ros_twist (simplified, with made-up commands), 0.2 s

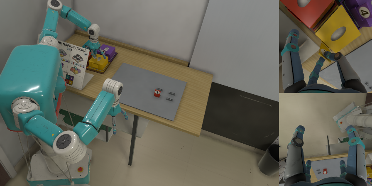R 416 -260 1137, 0 0 -100, -15 99 0, 126, tips 0 -73 124, 73 0 123, 0 73 123, -72 0 123. L 304 499 969, -1 0 -100, 40 92 0, 0, tips 0 6 123, 83 0 118, 0 -7 123, -83 0 118. Base. Camera 393 -961 2023, 14 70 -70, 99 -11 9

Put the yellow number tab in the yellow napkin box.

right_twist: {linear: {x: 0.000, y: 0.000, z: 0.000}, angular: {x: 0.00, y: 0.00, z: 0.00}}
right_gripper: {position: 0.126}
right_thumb: {thumb_x: 0.000, thumb_y: 0.000, thumb_z: 0.000}
right_index: {index_x: 0.000, index_y: 0.000, index_z: 0.000}
right_middle: {middle_x: 0.000, middle_y: 0.000, middle_z: 0.000}
right_ring: {ring_x: 0.000, ring_y: 0.000, ring_z: 0.000}
left_twist: {linear: {x: -0.001, y: -0.002, z: -0.015}, angular: {x: 0.00, y: 0.00, z: 0.00}}
left_gripper: {position: 0.000}
left_thumb: {thumb_x: 0.000, thumb_y: 0.000, thumb_z: 0.000}
left_index: {index_x: 0.000, index_y: 0.000, index_z: 0.000}
left_middle: {middle_x: 0.000, middle_y: 0.000, middle_z: 0.000}
left_ring: {ring_x: 0.000, ring_y: 0.000, ring_z: 0.000}
cmd_vel: {linear: {x: 0.000, y: 0.000}, angular: {z: 0.00}}
